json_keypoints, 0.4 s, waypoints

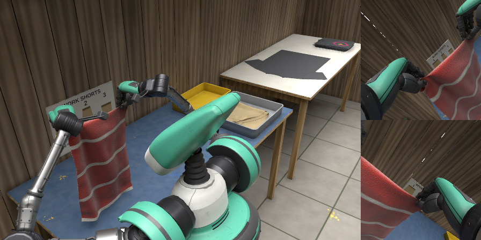R 500 -117 480, 50 6 -86, 86 10 51, 1, tips 14 36 125, 22 51 126, 2 53 127, -13 47 122, -28 49 110. L 500 106 487, 46 -22 -86, -78 36 -51, 0, tips 17 -37 124, 22 -52 126, 2 -50 126, -12 -47 122, -28 -49 109. Base. Camera -384 581 1035, 56 -66 -50, -77 -63 -3
{"right": {"points": [439.2, -123.5, 583.7, 490.7, -117.9, 475.0, 508.6, -115.8, 485.6], "thumb": [14.4, 35.8, 124.7], "index": [21.7, 50.7, 125.8], "middle": [1.7, 52.5, 126.7], "ring": [-12.8, 46.9, 121.7], "little": [-28.1, 49.2, 109.5]}, "left": {"points": [444.5, 132.1, 589.7, 492.3, 109.7, 481.5, 507.9, 102.5, 491.7], "thumb": [16.7, -37.3, 124.0], "index": [22.4, -52.3, 126.3], "middle": [1.5, -49.7, 125.9], "ring": [-12.2, -46.9, 121.8], "little": [-28.1, -49.2, 108.8]}, "base": [0.0, 0.0, 0.000]}

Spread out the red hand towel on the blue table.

{"right": {"points": [432.7, -126.2, 601.7, 487.0, -120.8, 494.4, 503.9, -118.8, 504.9], "thumb": [20.5, 77.9, 101.5], "index": [17.9, 25.8, 112.7], "middle": [5.1, 38.1, 119.0], "ring": [-12.7, 46.8, 121.7], "little": [-28.0, 49.2, 109.5]}, "left": {"points": [437.8, 130.4, 606.8, 487.8, 107.4, 499.7, 503.2, 100.2, 510.3], "thumb": [20.3, -76.0, 102.2], "index": [17.8, -25.6, 112.4], "middle": [5.5, -37.1, 119.0], "ring": [-12.2, -47.0, 121.8], "little": [-28.0, -49.2, 108.8]}, "base": [0.0, -0.1, 0.000]}
